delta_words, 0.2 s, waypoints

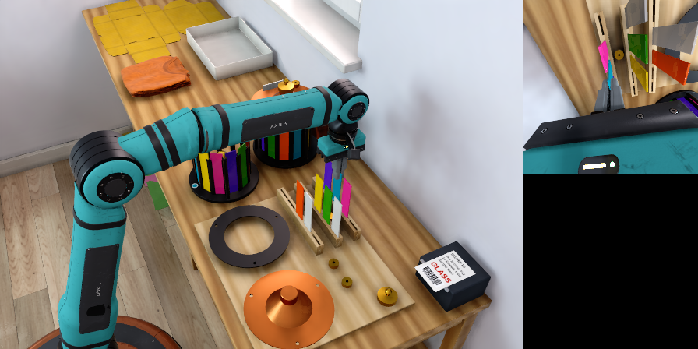R 174 921 990, 0 100 0, -91 0 -42, 2. Camera 1072, -2 68 73, 100 3 0

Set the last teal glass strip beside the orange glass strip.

R up 35 tipaway 0 close 2
